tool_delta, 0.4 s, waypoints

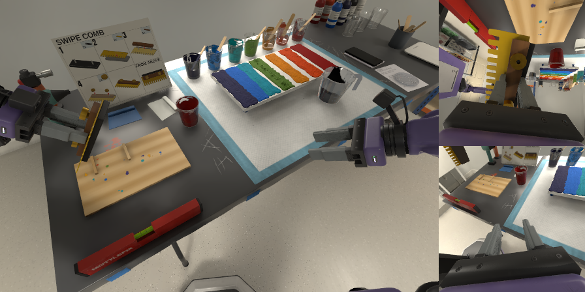R 226 385 303, -74 57 35, 43 0 90, 46. L -288 335 303, 81 58 7, -8 0 100, 27. Base. Head -5 52. Camera 565, 0 79 61, 100 0 0

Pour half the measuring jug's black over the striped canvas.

R500500500 L499500500500500500473 B500500356 E501499
